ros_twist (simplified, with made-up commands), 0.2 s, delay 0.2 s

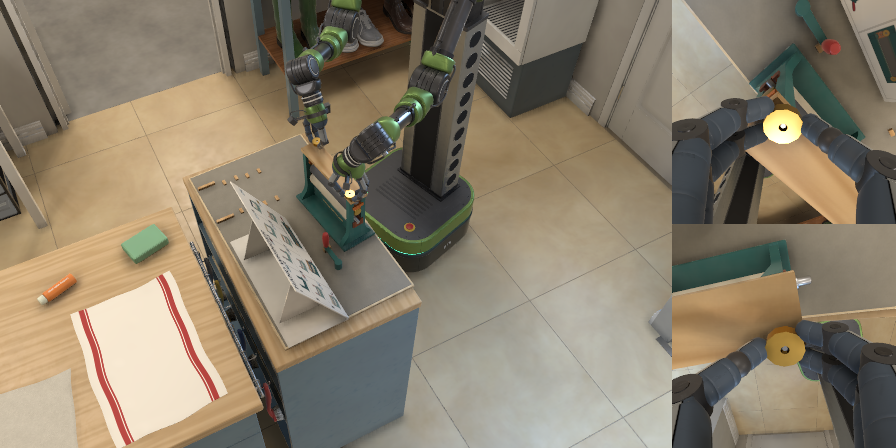R 629 121 1105, -1 -1 -100, -25 -97 2, 20, tips 0 -20 144, 12 17 146, -12 17 146. L 705 342 1105, -1 1 -100, 59 -81 -2, 20, tips 0 20 144, 12 -16 146, -12 -18 146. Base. Camera 1569 1249 2571, -41 -46 -79, -73 68 -2

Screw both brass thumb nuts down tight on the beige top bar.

right_twist: {linear: {x: -0.001, y: 0.003, z: -0.003}, angular: {x: 0.01, y: 0.02, z: 1.00}}
right_gripper: {position: 0.023}
right_thumb: {thumb_x: 0.000, thumb_y: -0.025, thumb_z: 0.005}
right_index: {index_x: 0.000, index_y: 0.023, index_z: 0.006}
right_middle: {middle_x: 0.000, middle_y: 0.024, middle_z: 0.006}
left_twist: {linear: {x: 0.003, y: 0.001, z: 0.001}, angular: {x: 0.04, y: 0.03, z: 1.03}}
left_gripper: {position: 0.024}
left_thumb: {thumb_x: 0.000, thumb_y: 0.031, thumb_z: 0.006}
left_index: {index_x: 0.000, index_y: -0.023, index_z: 0.006}
left_middle: {middle_x: 0.000, middle_y: -0.027, middle_z: 0.006}
cmd_vel: {linear: {x: 0.000, y: 0.000}, angular: {z: 0.00}}
